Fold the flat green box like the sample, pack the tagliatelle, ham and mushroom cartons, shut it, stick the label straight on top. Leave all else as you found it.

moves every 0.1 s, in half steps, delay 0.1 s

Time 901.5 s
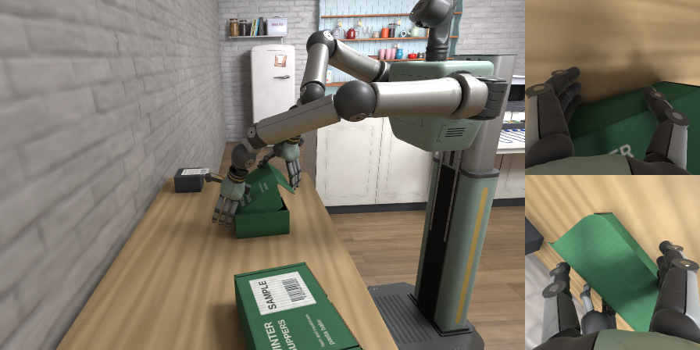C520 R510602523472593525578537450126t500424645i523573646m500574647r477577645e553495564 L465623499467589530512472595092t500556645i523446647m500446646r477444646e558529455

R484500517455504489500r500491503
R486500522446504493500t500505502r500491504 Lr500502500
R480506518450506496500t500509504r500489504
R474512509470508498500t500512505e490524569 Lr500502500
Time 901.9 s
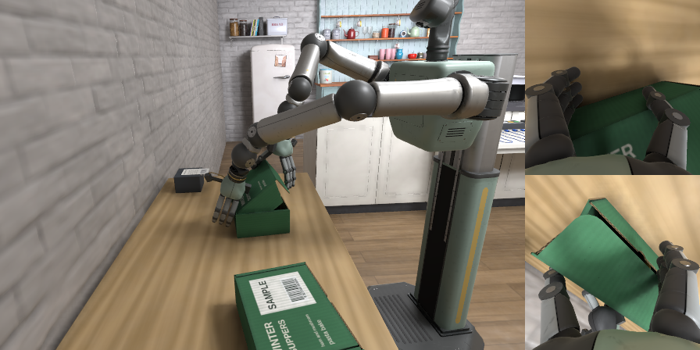C520 R506602525476597493580516442126t500419642i523573646m500574647r477576646e548496590 L466623500467589530512473595092t500556645i523446647m500446646r477446647e558528455

R476516499490506500500t500510504r500489504
R489518494502504502500t500508504r500489504
R501522494505504503500r500489504
R504522499505504503500t500507503r500490503
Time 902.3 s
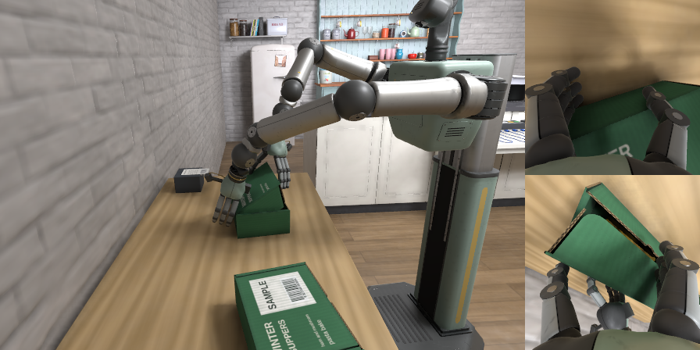C520 R503606525473596493578517440126t500424645i523573646m500574647r477573647e548498589 L466623500466589530511472595092t500556645i523446647m500446646r477447647e558528455

R506522499504504501500t500507503
R508518502498502498500r500492502
R510510502495502495500r500493502
R508506502r500495502 Lr500500501
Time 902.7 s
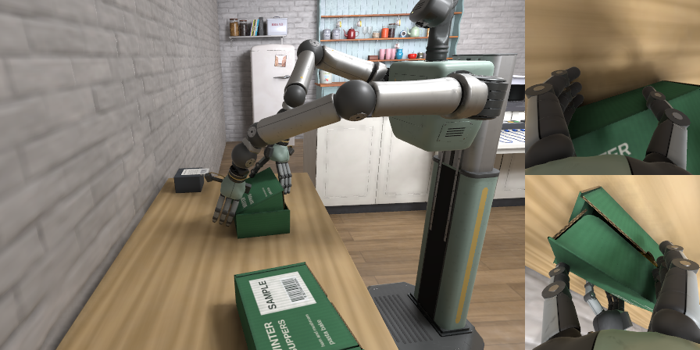C520 R504609525473596494578519440126t500424645i523573646m500574647r477571648e547500588 L466623500466589530511472595092t500556645i523446647m500446646r477447647e558528455

R504504501497502495500r500496501 Lr500499500
Rr500496501
Rt500508503r500497501
hold
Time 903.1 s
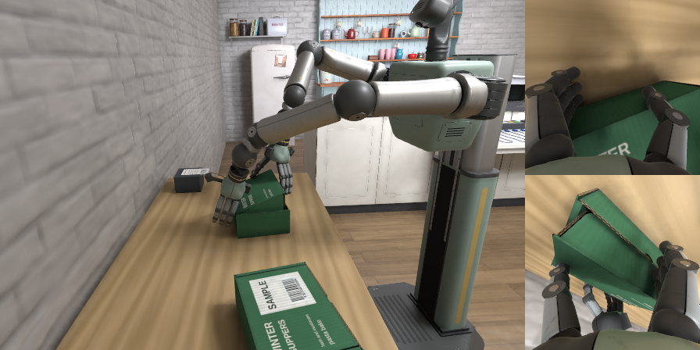C520 R505609525474596494578518441126t500424645i523573646m500574647r477571647e547500588 L466623500466589530511472595092t500556645i523446647m500446646r477446647e558528455

Rr500497501
Rr500497501
R502502498499502494500r500497501
R503500495504502482500r500497501
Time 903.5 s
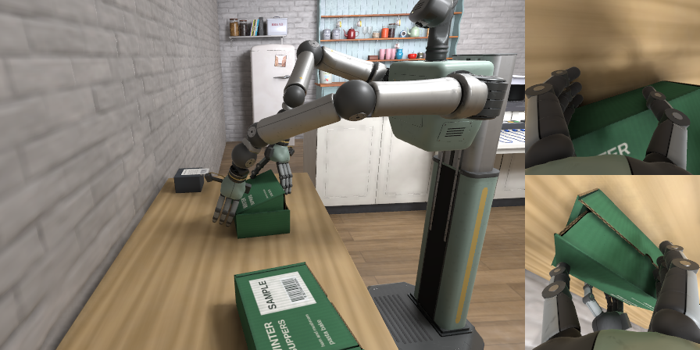C520 R505609525475597494579517441126t500424645i523573646m500574647r477573647e547500588 L466623500466589530511473595092t500556645i523446647m500446646r477446647e558528455

R502498490505500473500r500497501 Lr500501500
R504498491499498465500r500497501
R505500495489500461500
R506504501488500467500
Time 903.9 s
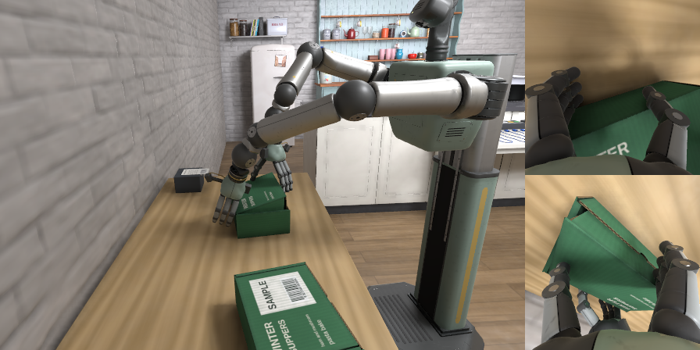C520 R505609524497600495581500442126t500425645i523573646m500574647r477572647e546503584 L466623500466589530511472595092t500556645i523446647m500446646r477446647e558528455

R505510503491500476500r500499500
R506520501495500485500
R504522499r500502499
R507516497t500504501r500503499
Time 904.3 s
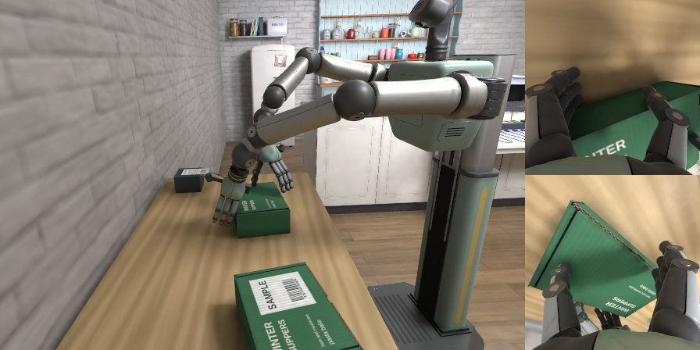C520 R505611524507599492581489442126t500426646i523573646m500574647r477572647e545507584 L466623500466589530511473596092t500556645i523446647m500446646r477446647e558528455

hold
hold
R505500503i500499500m500499500r500499500 L500496500m500501500
R517476516t500505500i500496500m500496500r500496500e505482517 L496470499500498500500t500496500i500503500m500504500r500504500
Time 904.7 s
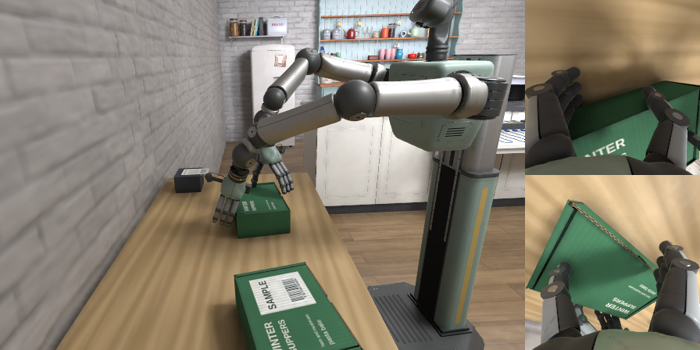C520 R505612524507599492581490442126t500426645i523573646m500574647r477573647e545507584 L466623500467589530511472595092t500556645i523446647m500446646r477446647e558528455

R528450534498496498500t500507500i500493500m500493500r500493500e512460541 L491440496500496500500t500493500i500506500m500508500r500507500
R525442558502484511500t500507499i500490500m500491500r500491500e521446559 L490422498500494502500t500490500i500510500m500510500r500510500
R522450576506468522500t500509499i500489500m500490500r500490500e523454570 L497428493502490500500t500490500i500511500m500512500r500511500
R515462589510454531500t500508500i500489500m500489500r500489500e527464581 L520446469512468490500i500511500m500512500r500512500
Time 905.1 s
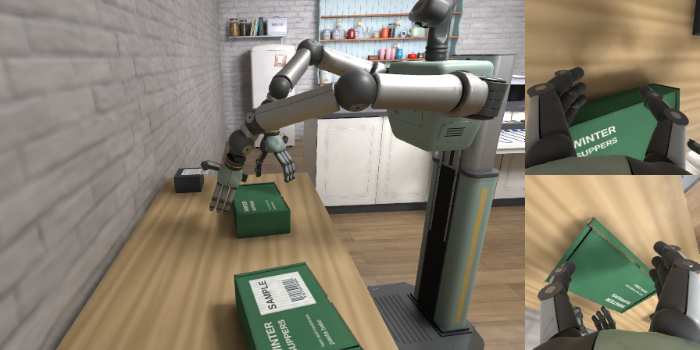C520 R510600538497600494590500457108t500437645i523561647m500562647r477561647e549496597 L464608498465589529503471596071t500547645i523456647m500458646r477457647e559520454

R506472593511448537500t500507500i500489500m500489500r500489500e529476591 L544464443522444482500t500494500i500511500m500505500r500510500
R487480585511454539500t500506500i500489500m500489500r500489500e527494589 L557472430527432479500t500494500i500505500m500505500r500505500
R465488575509464538500t500506500i500489500m500489500r500489500e521516582 L561472429529430477500t500493500i500505500m500504500r500504500
R440498564505478536500t500507500i500489500m500489500r500489500e508546573 L560474436527430479500t500496499r500502500
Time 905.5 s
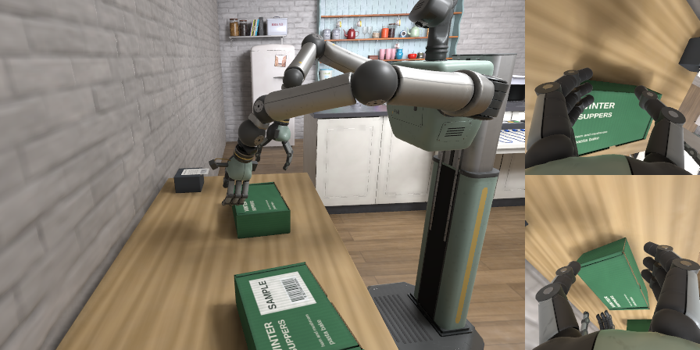C520 R506597554473596496595526486090t500443646i523549647m500551647r477550647e555494617 L474603485464589529458457580060t500541645i523463647m500463646r477464647e566517433

R423504560503484535500t500508500i500488500m500489500r500489500e504556564 L558476442524428482500t500496500
R415508559503488535500t500509500i500488500m500489500r500488500e508550555 L560484457516426491500t500494499i500504500m500503500r500504500
R416506555501488535500t500509500i500488500m500489500r500488500e511554555 L561490469509424498500t500482496i500510498m500510498r500510498
R418506555499488535500t500510499i500489500m500488500r500488500e514554554 L562492478505424503500t500498500i500500499m500500501r500500499
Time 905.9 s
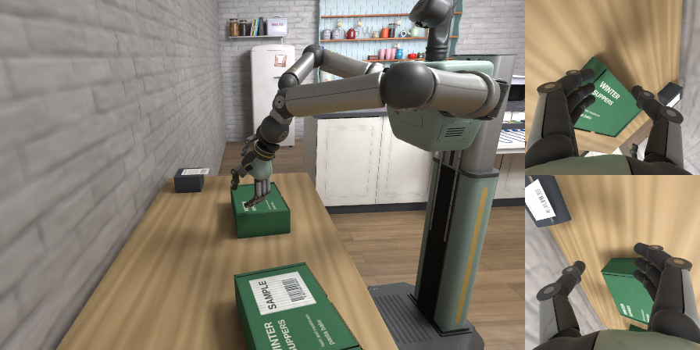C520 R485598568447584492585553498067t500452646i523534647m500536647r477535647e558505631 L489599474455588515418453532043t500531644i523471646m500470646r477470646e576517417

R415508557501488535500t500510499i500495500m500494500r500495500e517548548 L561492480504422503500i500497500m500498500r500497500
R414508554501486535500t500510500i500495500m500495500r500495500e521558549 L556494483504426503500m500495501
R411508556501486537500t500510500m500496500e520562545 L547494489504440503500
R413508556499488536500t500511500e517560536 L515496525504494503500
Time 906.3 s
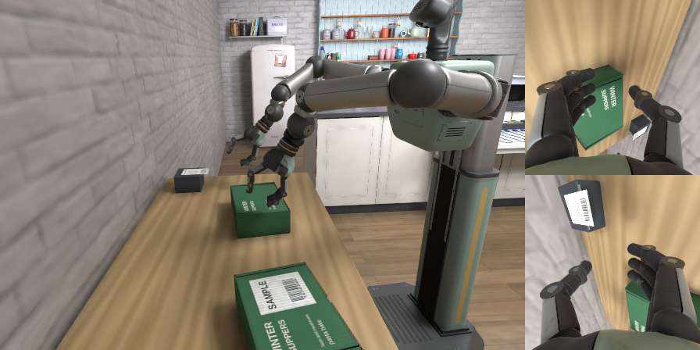C520 R468600579430570487570571505051t500462645i523529647m500530647r477529647e562517642 L499597471450586496414450492051t500535645i523466647m500466647r477466646e577516416

R414508552499488536500t500504499i500497499m500496499r500497499e511562525 L483496564503550505500
R414506552501486537500t500514497i500492498m500491498r500492498 L470498578501574504500
R421506550502486533500t500502500i500501500m500499500r500499500 L468496579503578507500e490510510
R451502529500492522500t500504500i500500501m500499500r500499500 L468496581503580507500e481506523
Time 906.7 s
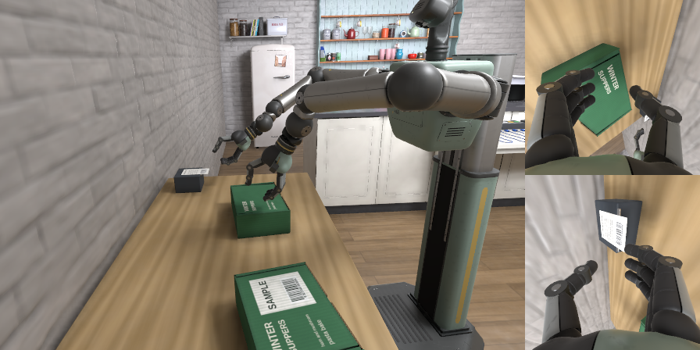C520 R448601591416551481549586511035t500472644i523524646m500524646r477524646e564528646 L493597487451585520421447530052t500535645i523466647m500466647r477466646e576518417

R485498505498496510500t500499501i500504501m500504501r500504501 L467496583503580507500
L468494581505580505500
L469494573505574505500
Rm500501500r500501500 L481496545503544505500
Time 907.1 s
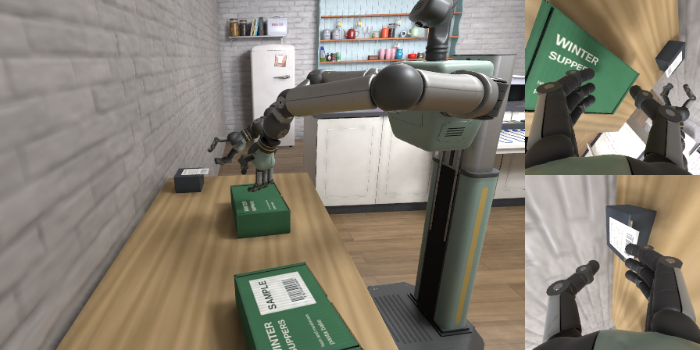C520 R446601592414547479546588511039t500471645i523528647m500527647r477528647e564529646 L485596507470582549456443569052t500535645i523466647m500466647r477466646e569519427

L497498516502516502500
hold
hold
R502496498
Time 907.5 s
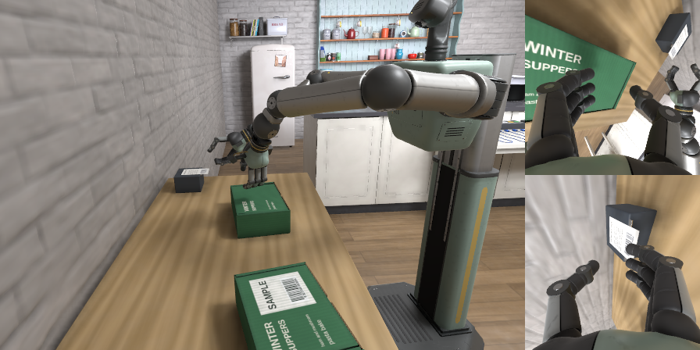C520 R446601591414547479546588511039t500471645i523528647m500528647r477528647e564529646 L485596507471582550458442570052t500535645i523466647m500466647r477466646e568519429

hold
L500498498
R502496498
R503494496
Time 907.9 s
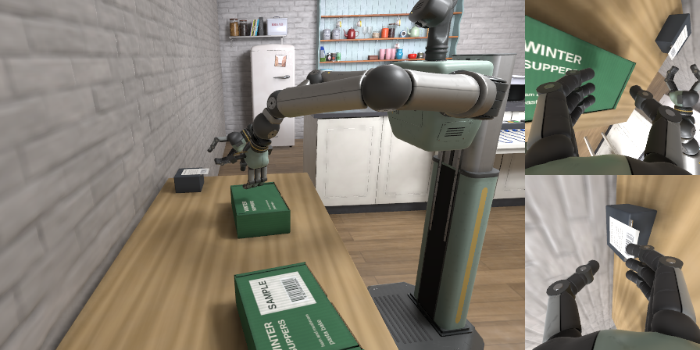C520 R446601592414547479546588511039t500471645i523528647m500528647r477528647e564529646 L485596507471582550458442570052t500535645i523466647m500466647r477466646e568519429

hold
hold
hold
R501528494497500514500t500503500i500496500m500496500r500496500e495546495 Le497500505
R500558492495500527500t500505500i500495500m500495500r500495500e491580486
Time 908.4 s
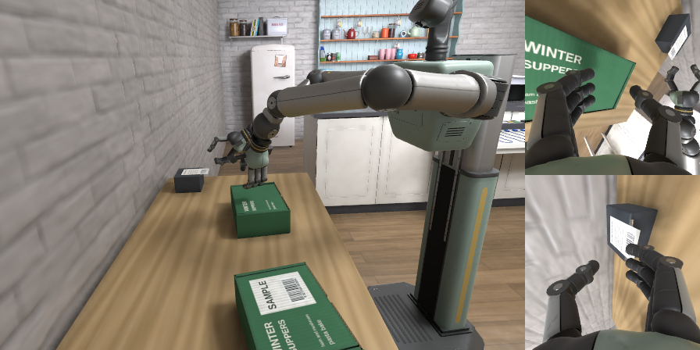C520 R446601591413545479544589511039t500471645i523528647m500528647r477528647e563532646 L485596507471582550458442570052t500535645i523466647m500466647r477466646e568519429

R499570496492500531500i500495500m500495500r500495500
R495558495492500529500t500502500i500499500m500499500r500499500
R489544494495500524500t500508498i500496499m500495499r500496499
R483526495497500516500t500501500i500498500m500498500r500499500
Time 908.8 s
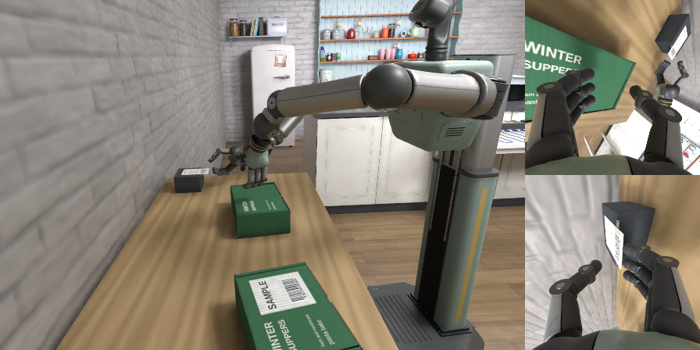C520 R443616590406524477523597505029t500476645i523523647m500523647r477523646e560549639 L485596508471582550458442570052t500535645i523466647m500466647r477466646e568519429

R476508495t500504499i500497499m500497499r500498499
R476500497t500512496i500493498m500493498r500493498
R486496499t500501500i500499500m500499500r500499500
Rt500497501i500501501m500502501r500501501
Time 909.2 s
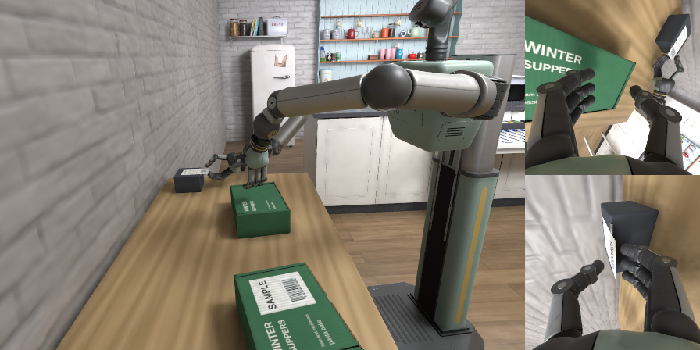C520 R439617589405521477520598505018t500482643i523518645m500518645r477519645e558552635 L485596507471582550458442570052t500535645i523466647m500466647r477466646e568519429

hold
R502496498i500502501
Rt500498501
hold
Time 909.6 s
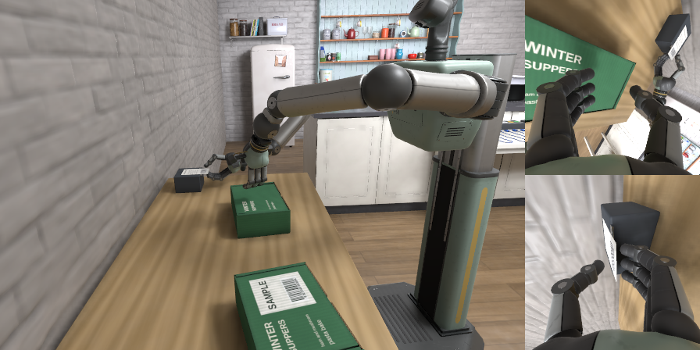C520 R439617589405521477520598505026t500477645i523521647m500521647r477521646e558552635 L485596507471582550458442570052t500535645i523466647m500466647r477466646e568519429

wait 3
R503496496t500517498i500491500m500487498r500490500
hold
Rm500487498
Rm500490497
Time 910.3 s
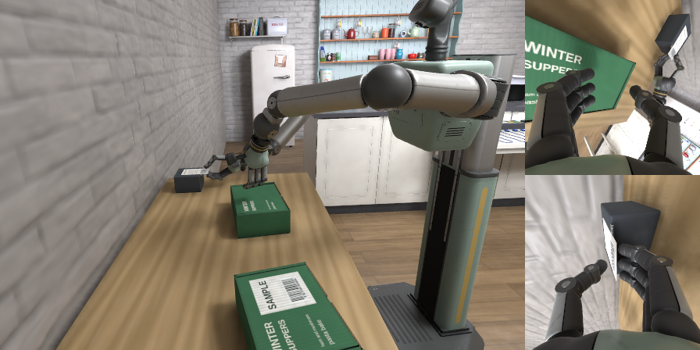C520 R439617589405521477520598505004t500489644i523514647m500511645r477514647e558552635 L485596507471582550458442570052t500535645i523466647m500466647r477466646e568519429

Rm500493498
Rt500503500m500493497
Rt500505499m500488495
Rt500507499m500485494
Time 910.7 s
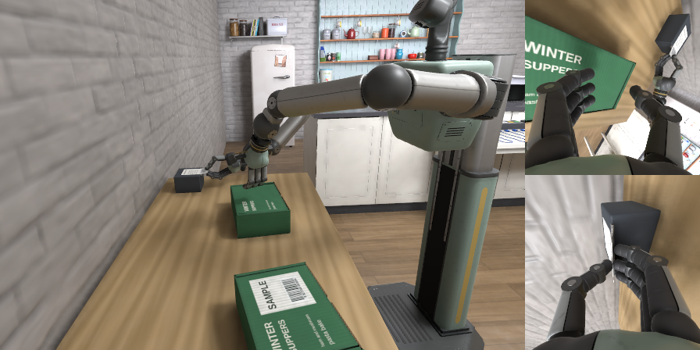C520 R439617589405521477520598505000t500492644i523512647m500507645r477511646e558552635 L485596507471582550458442570052t500535645i523466647m500466647r477466646e568519429

Rt500508498m500485493
Rt500510496m500484491
Rt500511494m500483491
Rt500511493
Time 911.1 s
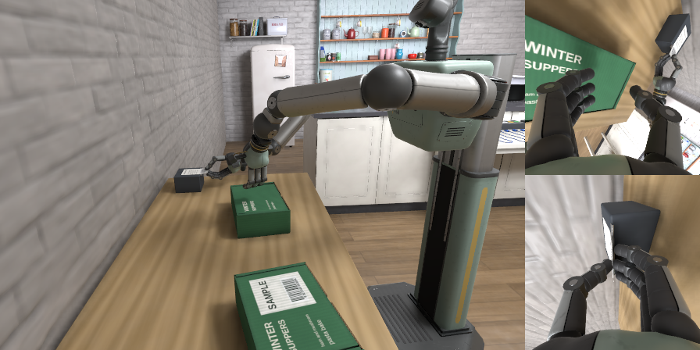C520 R439617589405521477520598505000t500493644i523512647m500506645r477511646e558552635 L485596507471582550458442570052t500535645i523466647m500466647r477466646e568519429

Rt500511493m500483491
R502488500
R502478500
R504466499500500498500
